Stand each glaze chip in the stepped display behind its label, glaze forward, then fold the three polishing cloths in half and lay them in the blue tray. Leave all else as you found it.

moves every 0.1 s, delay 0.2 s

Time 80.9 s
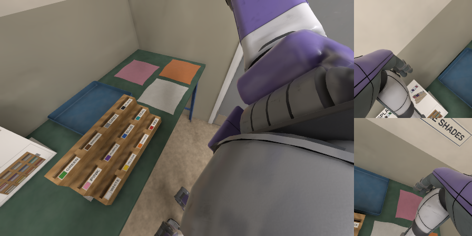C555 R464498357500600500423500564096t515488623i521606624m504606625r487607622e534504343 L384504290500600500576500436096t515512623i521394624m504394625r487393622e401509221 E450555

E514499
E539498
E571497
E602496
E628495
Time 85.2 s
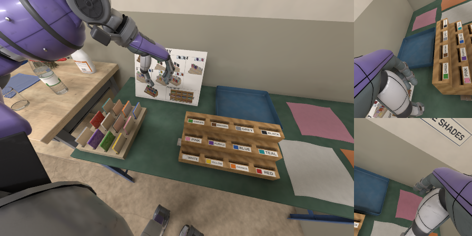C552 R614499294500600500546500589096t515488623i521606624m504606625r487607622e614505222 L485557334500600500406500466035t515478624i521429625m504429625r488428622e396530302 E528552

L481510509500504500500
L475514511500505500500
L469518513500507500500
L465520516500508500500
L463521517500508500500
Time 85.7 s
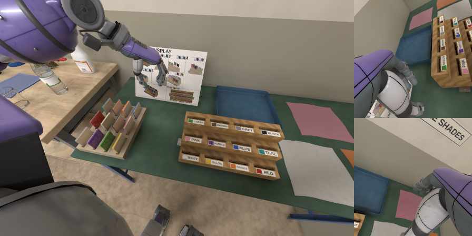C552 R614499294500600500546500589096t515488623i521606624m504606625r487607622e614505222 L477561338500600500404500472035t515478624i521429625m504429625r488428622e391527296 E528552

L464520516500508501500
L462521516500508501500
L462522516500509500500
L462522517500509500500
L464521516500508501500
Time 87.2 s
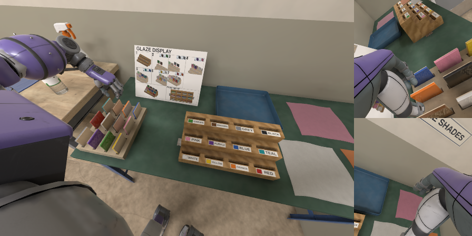C552 R614499294500600500546500589096t515488623i521606624m504606625r487607622e614505222 L420596362500600500401500515035t515478624i521429625m504429625r488428622e394534299 E528552

L495506502
hold
L500500500
hold
L500501500
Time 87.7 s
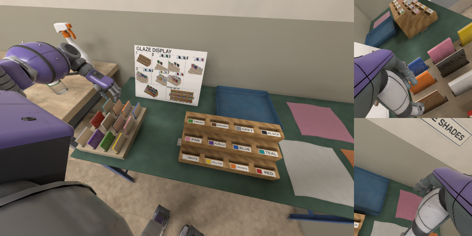C552 R614499294500600500546500589096t515488623i521606624m504606625r487607622e614505222 L416602364500600500402500517035t515478624i521429625m504429625r488428622e397538302 E528552

L501505501500501501500
L502511502
L503516502501501500500
L502520502501501500500
L501520501
L500518500
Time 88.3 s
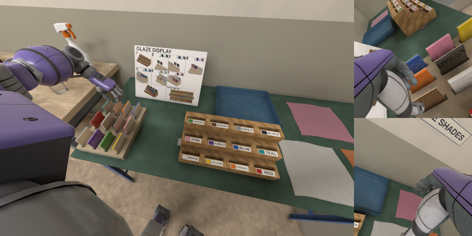C552 R614499294500600500546500589096t515488623i521606624m504606625r487607622e614505222 L417606364500600500402500519035t515478624i521429625m504429625r488428622e398540303 E528552

L500515500
L500511500
L500506500
hold
hold
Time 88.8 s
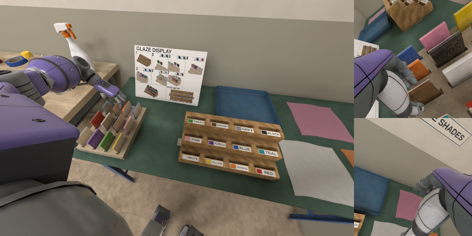C552 R614499294500600500546500589096t515488623i521606624m504606625r487607622e614505222 L417615365500600500402500519035t515478624i521429625m504429625r488428622e401545305 E528552

hold
Lt500495500i500505500m500505500r500505500
hold
Lt500495500i500505500m500505500r500505500
Lt500496500i500505500m500505500r500505500
Lt500496500i500505500m500505500r500505500
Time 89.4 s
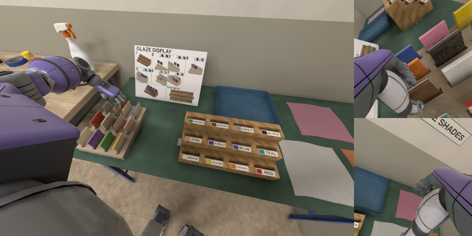C552 R614499294500600500546500589096t515488623i521606624m504606625r487607622e614505222 L417616365499600501402499519026t515474624i521433625m504433625r488432622e401545305 E528552

Lt500496500i500505500m500505500r500505500
Lt500496500i500505500m500505500r500505500
Lt500496500i500505500m500505500r500505500
Lt500496500i500505500m500505500r500505500
Lt499496500i500506500m500505500r500505500
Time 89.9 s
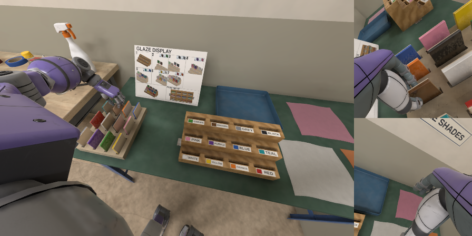C552 R614499294500600500546500589096t515488623i521606624m504606625r487607622e614505222 L417616365499600501402499519013t516468624i521440626m504440626r488440622e401545305 E528552

Lt499496500i500506500m500505500r500505500
Lt500499500i500506500m500501500r500505500
Lt501492497i500504498m500502498r500506500
Lt502483494i499507496m500503498r500503499
Lt503476491i499510495m500506497r500504498
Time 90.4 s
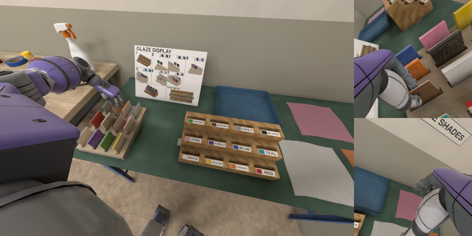C552 R614499294500600500546500589096t515488623i521606624m504606625r487607622e614505222 L417616365500600501402499519006t515467625i521446626m504445626r487447622e401545305 E528552

Lr501505498
Li499511495r501505498
hold
hold
L500493500t502478492e497493500
L500484501
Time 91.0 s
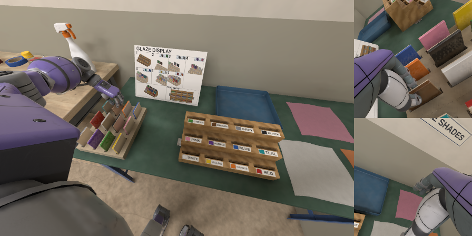C552 R614499294500600500546500589096t515488623i521606624m504606625r487607622e614505222 L417616365500600501402499519003t515464624i520447625m504446625r487447622e401545305 E528552

L500474501
L501466500
L503460498500499500500
L508459496499497500500t501480492i500514495
L522467491500492500500
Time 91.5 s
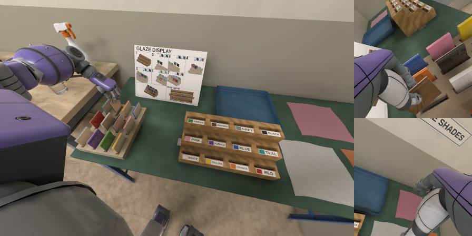C552 R614499294500600500546500589096t515488623i521606624m504606625r487607622e614505222 L417603365499600501402499519002t516463624i520445626m504447625r487449622e398539303 E528552

L535480485500488499500
L541485481499486499500
L541486482499486499500
L542486482500485499500
L542487483500485499500t499480492i499515494
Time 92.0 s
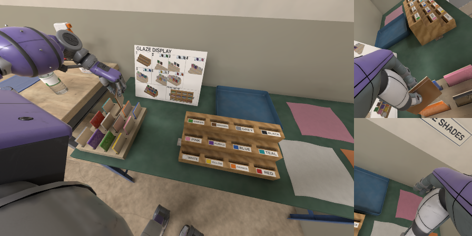C552 R614499294500600500546500589096t515488623i521606624m504606625r487607622e614505222 L433589358499600500400499500002t517463624i521445626m504447625r488449622e390528294 E528552

L542490484500485499500
L541493486500484499500
L541495488500483499500
L540496489500483499500
L540496489500483499500
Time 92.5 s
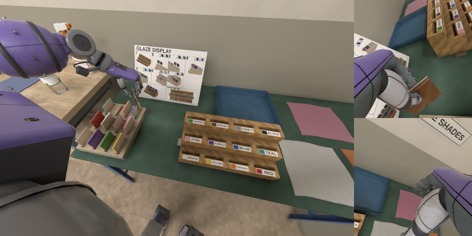C552 R614499294500600500546500589096t515488623i521606624m504606625r487607622e614505222 L456583349499600500404499471002t516463624i521445626m504447625r487449622e387522288 E528552

L540497489500483499500
L541497489500482499500
L540496489500482500500
L540495490500483500500e522523527
L540496490500483499500
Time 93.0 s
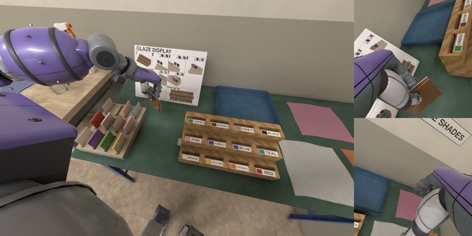C552 R614499294500600500546500589096t515488623i521606624m504606625r487607622e614505222 L478582343500600500418499442002t516463624i521445626m504447625r487449622e390529295 E528552

L540496490500482499500
L539497489500482500500
L539496489500483500500
L540496489500484500500t498480492
L542498489500484500500
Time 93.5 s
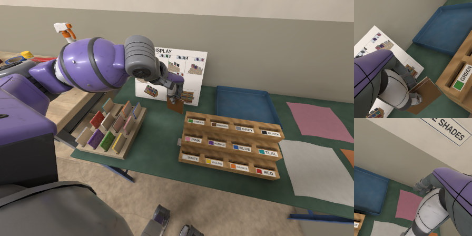C552 R614499294500600500546500589096t515488623i521606624m504606625r487607622e614505222 L500580337500600500442500419002t516463624i521445626m504447625r487449622e408543311 E528552

L544499489500486500500
L546501490500488500500e563510515
L546502490500489500500e560505510
L542503491500491500500e553496507
L538502491500493500500e544487505
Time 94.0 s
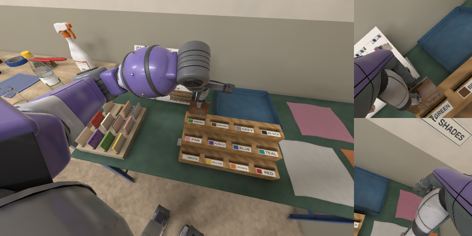C552 R614499294500600500546500589096t515488623i521606624m504606625r487607622e614505222 L524579331500600499466499406002t516463624i521445626m504447625r487449622e441553323 E528552

L533502493501493500500e538484503
L527501495501494500500e530484502
L521502496500496500500e523487501
L515501496499497499500e516488501
L508500498e508492501
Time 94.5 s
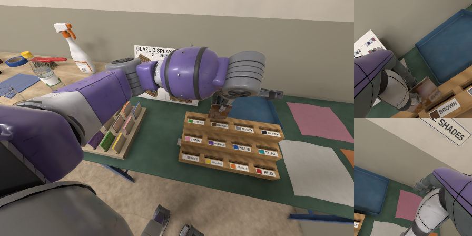C552 R614499294500600500546500589096t515488623i521606624m504606625r487607622e614505222 L543580327500600500479500402002t516463624i521445626m504447625r487449622e465547326 E528552

L502499500500500500500
L500499500
hold
Lt497480492i498515493
L500502500501502499500
L500505500501505499500
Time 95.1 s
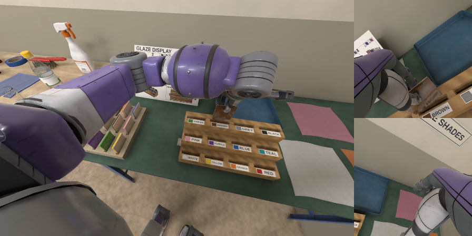C552 R614499294500600500546500589096t515488623i521606624m504606625r487607622e614505222 L546580327500600500481500402002t516463624i521445626m504447625r487449622e470544326 E528552

L500506500501506500500
L499505500501506500500
L500505500501505499500
L500506500501505499500
L500506500501505499500
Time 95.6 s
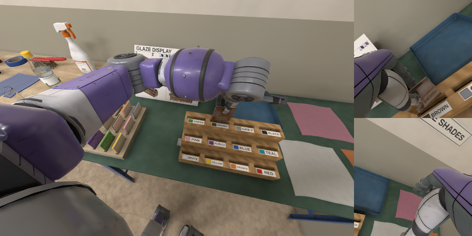C552 R614499294500600500546500589096t515488623i521606624m504606625r487607622e614505222 L546582327501600501473502404002t515463624i519445625m504447625r487449622e467545326 E528552

L500505500
L500505500
L500505500
L500505500
L500505500
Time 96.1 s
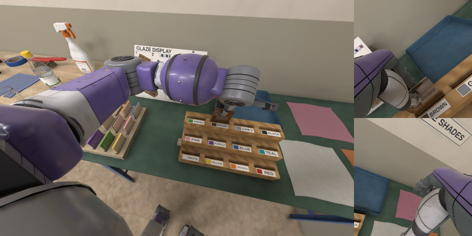C552 R614499294500600500546500589096t515488623i521606624m504606625r487607622e614505222 L546586327502600503467503406002t515463624i519445625m504447625r487449622e465547326 E528552

L500505500
L500505500
L500505500
L500505500
L500505500
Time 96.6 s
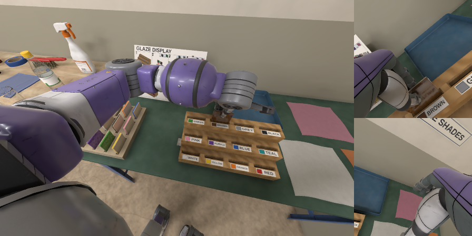C552 R614499294500600500546500589096t515488623i521606624m504606625r487607622e614505222 L546588327502600502467503406002t515463624i519445625m504447625r487449622e464548326 E528552

L500505500
L500504500
hold
L500500500
hold
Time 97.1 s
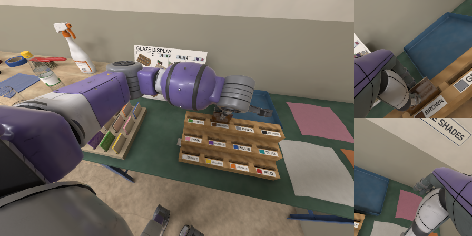C552 R614499294500600500546500589096t515488623i521606624m504606625r487607622e614505222 L546591327503600503467503406002t515463624i519445625m504447625r487449622e464549326 E528552

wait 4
Lt498489496i501509497m500503499r500501500
L499500500t500499500i500501500m500501500r500501500
Lt500501500i500499500m500499500r500499500
Lt500501500i499499500m500498500r500498500
Lt499501500i499498500m500497500r500497500
